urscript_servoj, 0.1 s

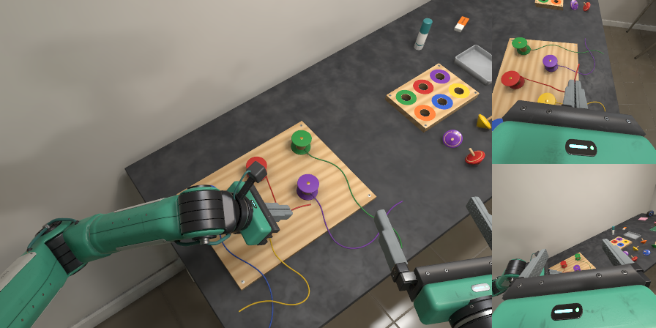R joints 38 48 7 142 -116 75 27, 497 -265 1221, 86 49 -13, 48 -87 -5, 110. L joints 50 17 -53 116 -145 82 28, 576 -60 948, 54 -51 -67, -69 -72 0, 1. Torso joints 573. Camera 203 -159 1712, 50 23 -84, 35 -94 -5
servoj([0.6629, 0.8443, 0.1249, 2.4717, -2.0299, 1.3023, 0.4736]) # right
rq_move(0) # right
servoj([0.8741, 0.2932, -0.9234, 2.0293, -2.5223, 1.4282, 0.4866]) # left
rq_move(252) # left
set_torso([0.573])

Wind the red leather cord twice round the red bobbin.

servoj([0.8400, 0.3878, -0.8910, 2.1457, -2.4957, 1.4854, 0.5203]) # left
rq_move(255) # left
